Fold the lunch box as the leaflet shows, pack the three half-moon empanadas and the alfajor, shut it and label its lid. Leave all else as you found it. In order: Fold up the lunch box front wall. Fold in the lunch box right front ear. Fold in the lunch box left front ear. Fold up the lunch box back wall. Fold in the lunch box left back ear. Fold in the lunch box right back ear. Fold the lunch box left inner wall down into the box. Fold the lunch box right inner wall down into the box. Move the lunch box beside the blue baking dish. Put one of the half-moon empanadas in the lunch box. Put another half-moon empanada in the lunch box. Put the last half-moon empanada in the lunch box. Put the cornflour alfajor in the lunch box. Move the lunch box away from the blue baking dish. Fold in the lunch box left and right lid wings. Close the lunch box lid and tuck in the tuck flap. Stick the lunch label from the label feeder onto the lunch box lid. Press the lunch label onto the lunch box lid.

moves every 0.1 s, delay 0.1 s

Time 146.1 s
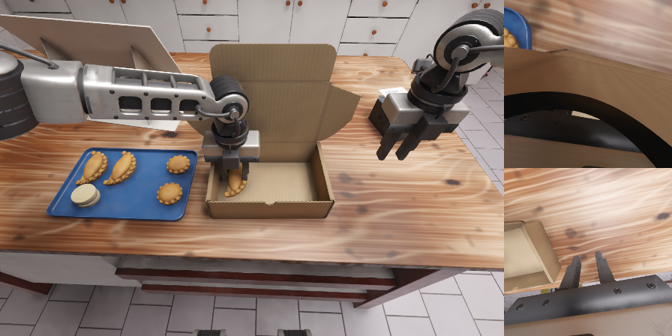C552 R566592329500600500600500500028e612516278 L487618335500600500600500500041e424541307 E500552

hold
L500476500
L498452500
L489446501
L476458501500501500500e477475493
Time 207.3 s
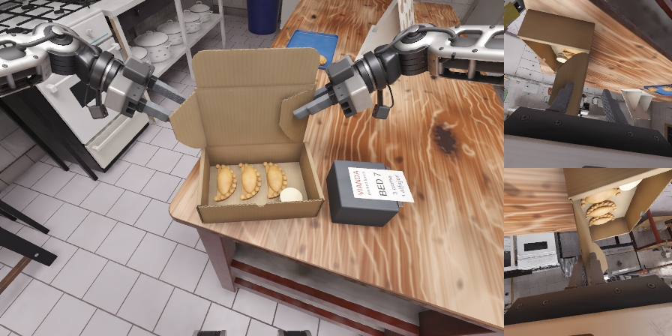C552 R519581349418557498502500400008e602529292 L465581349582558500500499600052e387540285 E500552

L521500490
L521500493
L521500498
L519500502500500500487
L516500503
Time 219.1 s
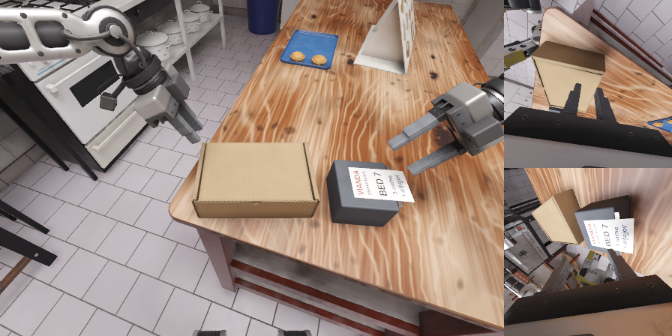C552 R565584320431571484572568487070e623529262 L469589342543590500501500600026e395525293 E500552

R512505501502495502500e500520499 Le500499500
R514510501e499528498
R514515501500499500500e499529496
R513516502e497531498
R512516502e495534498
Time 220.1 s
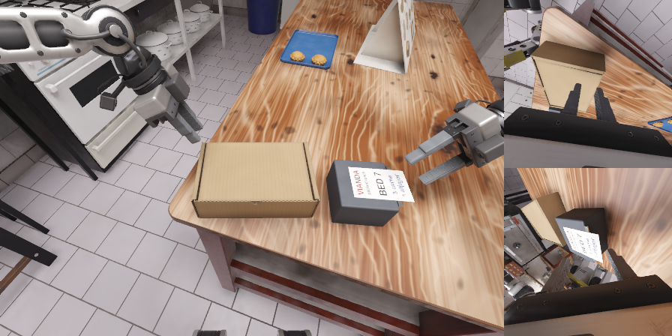C552 R576594321429568480570571494070e621552260 L469589342543590500501500600026e395525293 E500552

R494505499
R489511498
R487513497
R488512497
R492507498
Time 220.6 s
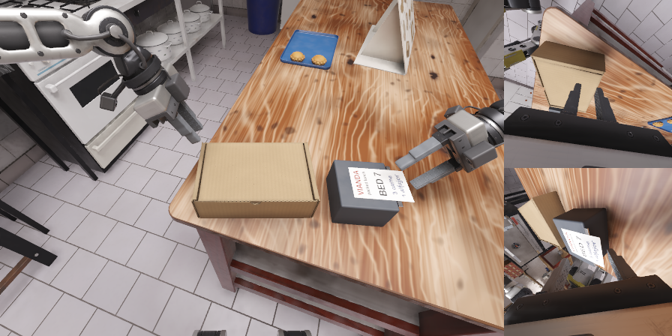C552 R573598321430568480570571494070e620554260 L469589342543590500501500600026e395525293 E500552

hold
hold
R500500500500500500460
R500500500500500500460
R500500500500500500460
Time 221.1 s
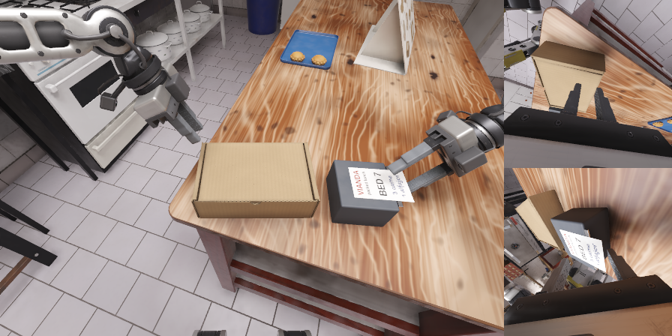C552 R571600320429568480570571494058e620554260 L469589342543590500501500600026e395525293 E500552

R499500500500500500470
hold
R500500500
R500498500
R499489500
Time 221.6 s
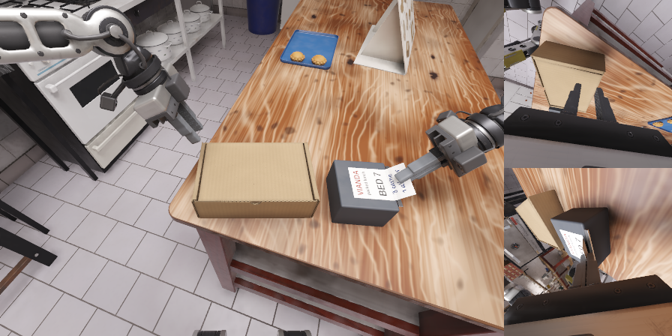C552 R571600320430568480570571494000e620554260 L469589342543590500501500600026e395525293 E500552

R498478500
R496474500
R493472501
R485467502
R479464502
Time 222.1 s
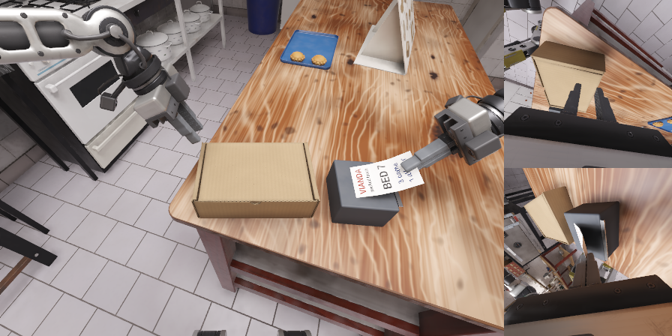C552 R569589320430568480570571494000e621551260 L469589342543590500501500600026e395525293 E500552

R485476501
R495491500
hold
R500500500
R499500501500501500500
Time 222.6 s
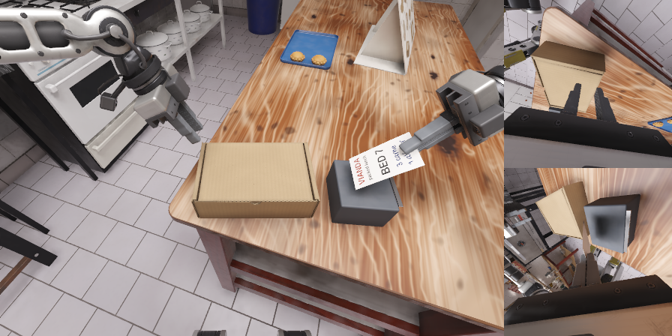C552 R563579321430568480570571494000e620550262 L469589342543591500501500600026e395525293 E500552

R497500504500508500500
R496500508500515500500
R495500509500518500500
R495500510500518500500
R495500510500519500500
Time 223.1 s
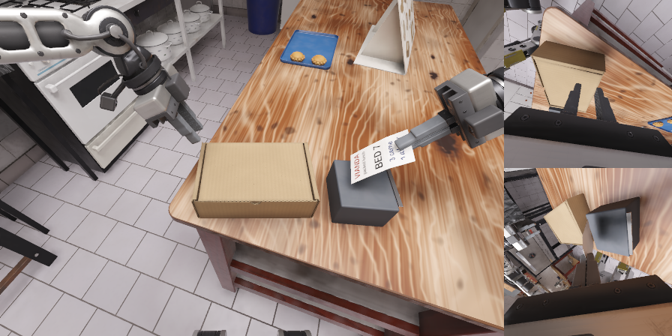C552 R561579323427568493568571481000e622549258 L469589342543590500501500600026e395525293 E500552

R495499510500519500500
R495499510500518500500
R494500510500518500500
R494500509500519500500
R495500509500519500500
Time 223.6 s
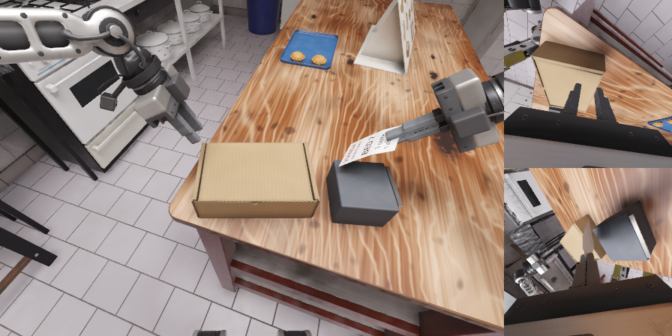C552 R558579329429569518558570459000e625545252 L469589342543590500501500600026e395525293 E500552

R495500509500519500500
R495500509500518500500
R494500508500518500500
R493500508501519500500
R492500508500519500500
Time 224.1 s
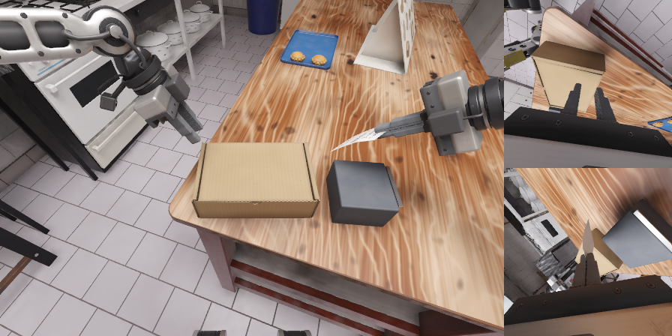C552 R556579334440569541541570442000e626542249 L469589342543590500501500600026e395525293 E500552

R491500507500518500500
R490500507500519500500
R489500506500519500500
R486500506500519500500e493514519
R481501504500518500500
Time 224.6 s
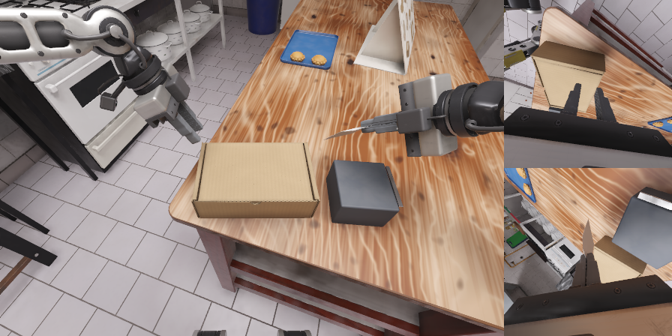C552 R550579337457569559519570432000e624546254 L469589342543590500501500600026e395525293 E500552

R470500501500516501500
R460501496500514501500
R453501491
R449501488501503500500
R448501487
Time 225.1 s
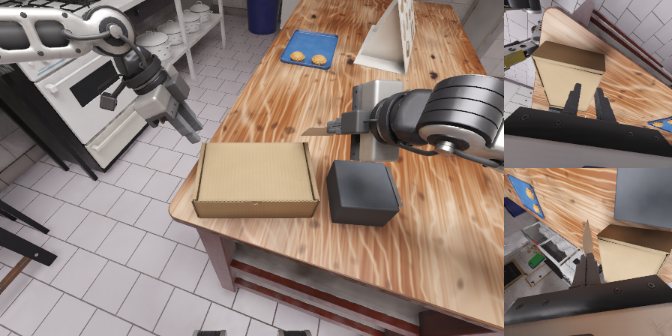C552 R533580336473568568501570429000e612560272 L469589342542591500501500600026e395525293 E500552

R448503487
R452509488
R459514489
R475514493
R491512497
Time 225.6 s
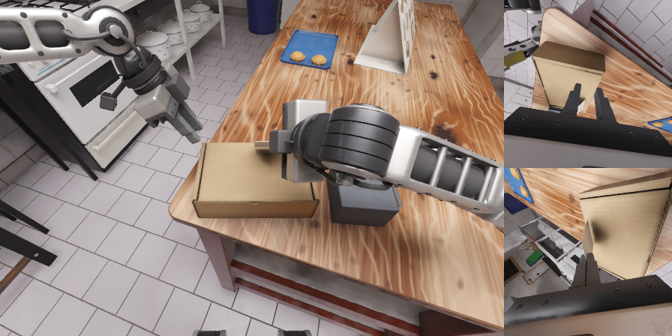C552 R507583330474568569500571430000e588572288 L469589342543591500501500600026e395525293 E500552

R500514493
R501518487e505505492 L503501499
R500519487e508493500 L519503496500500499500
R499518490e510475512 L537507494500500497500
R501518494e509463519 L547508493500499496500
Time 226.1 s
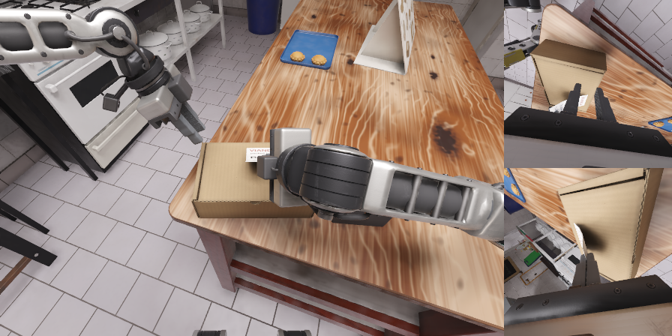C552 R504591325474568568500571430000e588574287 L472590341543590500500500600026e397525294 E500552

R501517496e504458522 L547508492500499495500
R500514497e499462520 L546508492501500495500
R500510498e496470515 L545509492501500495500
R501506499e497483508 L540516493500499496500
L531521495500499497500
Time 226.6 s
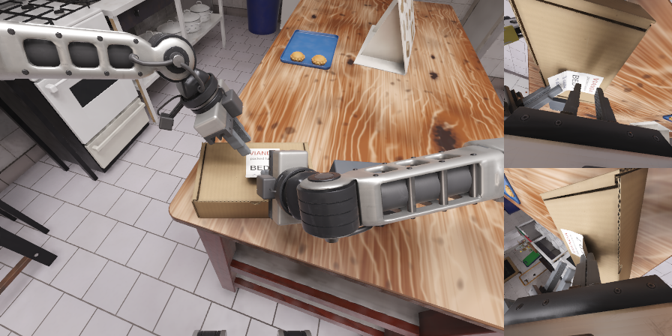C552 R504599323474568569500571430000e590555296 L497595337550586500500500600026e409527302 E500552

L517517497500500498500
L504511499
L498508500
L497507500
L497508500
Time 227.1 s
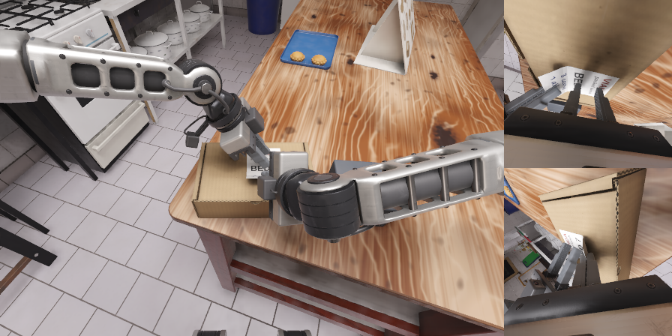C552 R505600323474568569500571430000e590553297 L506602336553585500500500600026e415532305 E500552

hold
hold
R500498500499500500513
R500496499
R502491494
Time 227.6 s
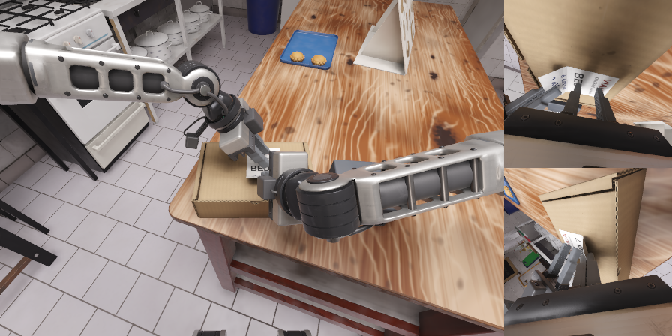C552 R505600323474568568500571429000e590553297 L506602336554584501500499600026e415532305 E500552

R504487488
R505486488
R506488492499500500500
R514491505492500500500
R523493519485499500540
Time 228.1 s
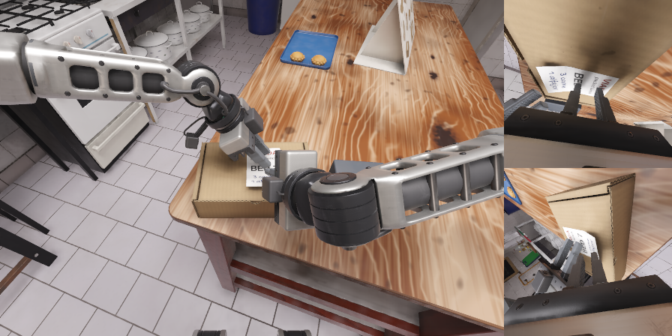C552 R507594318473569568500570429013e591551297 L506602336554584501500499600026e415532305 E500552

R534491526482498503540
R541489526483497505526 L497506499
R546488525485497507500 L499498492
R546488524486497507500 L500490484
R546487523486497507500 L502491476e497484498
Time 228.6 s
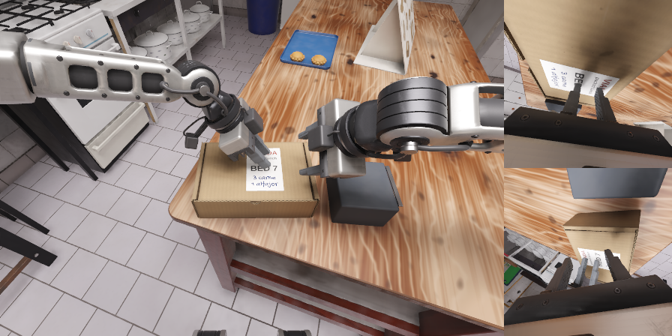C552 R525589330467583545500547412060e611538282 L505601335553585501500499600026e414532305 E500552

R543488521487496506500 L501501474
R527493513491497504500 L499507483
L498508494
L497508499
R499501499500500500500 L498508500
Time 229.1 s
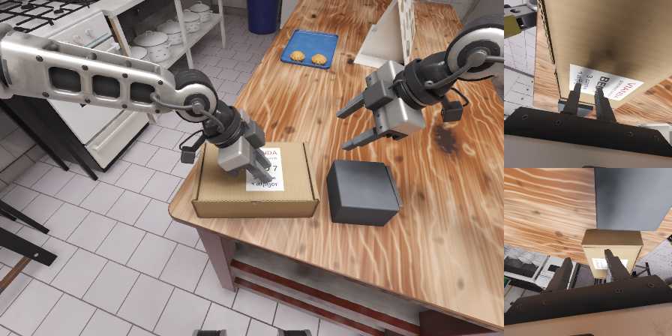C552 R542584338458586528500531405060e617535273 L506601325553585500499500600026e413527304 E500552

L498507500
L498503500
L498487502
L497468505499500501534
L486461507500500501500
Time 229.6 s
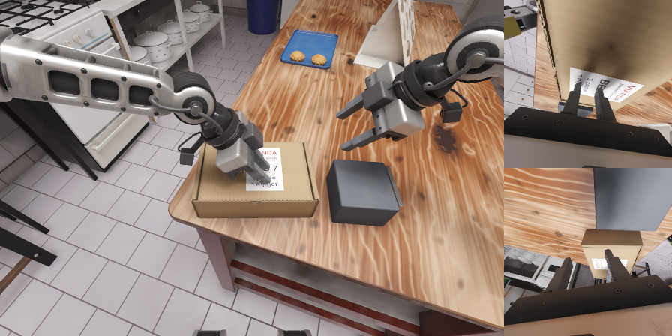C552 R542584338458586528500531405060e617535273 L505600325553585500499500600026e412527303 E500552

L472468507500500502500
L461478508500500503500
L455486508500500504500e472491481
L453489509500500504500
L453490509499500503500
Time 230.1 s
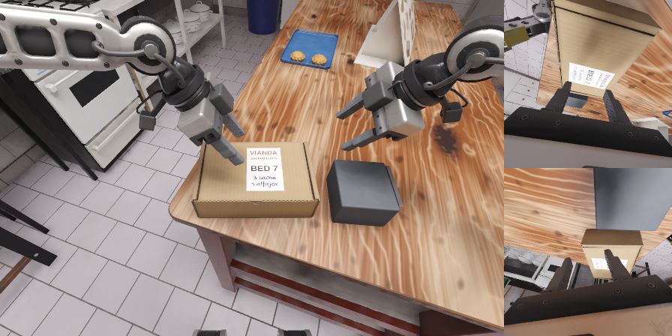C552 R542584338458586528500531405060e618535273 L489585330549587501499499600060e400520296 E500552

L453490508499500503500
L453490508500500504500
L454490508500500504500
L457491508500500504500
L473494505e492497490
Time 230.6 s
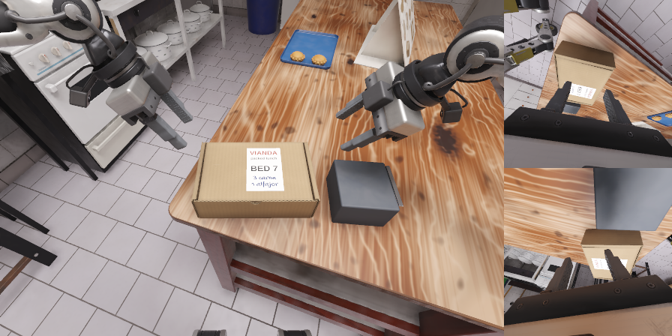C552 R542584338457586528500531405060e618535273 L464579334544590501499500600060e387520285 E500552

L491498502e498496497
hold
L500501500
hold
hold
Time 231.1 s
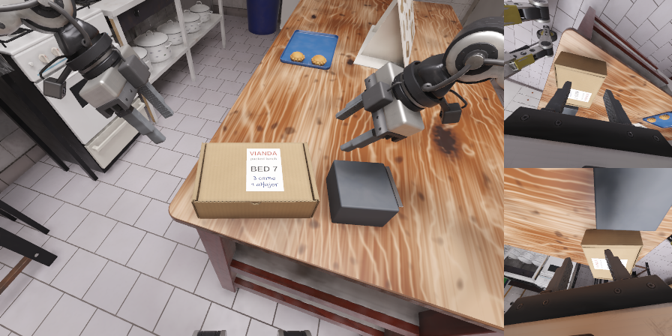C552 R542584338458586528500531405060e618535273 L457578335542591501499500600060e385520282 E500552

hold
hold
hold
hold
hold
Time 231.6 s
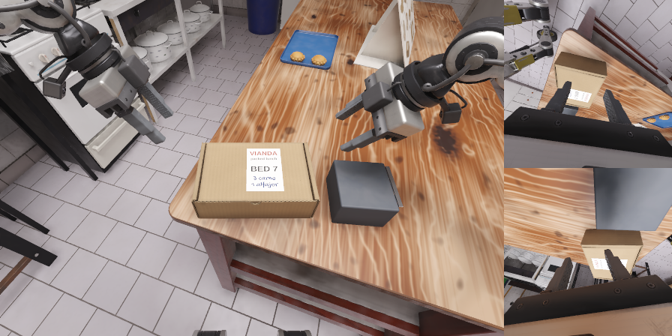C552 R542584338458586528500531405060e618535273 L457578335542591501499500600060e385520282 E500552

hold
hold
hold
hold
hold
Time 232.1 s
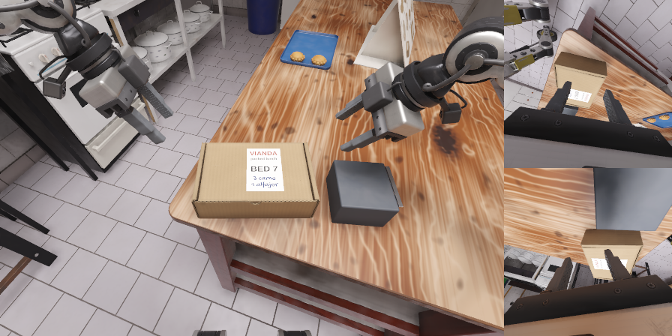C552 R542584338458586528500531405060e618535273 L457578335542591501499500600060e385520282 E500552

done
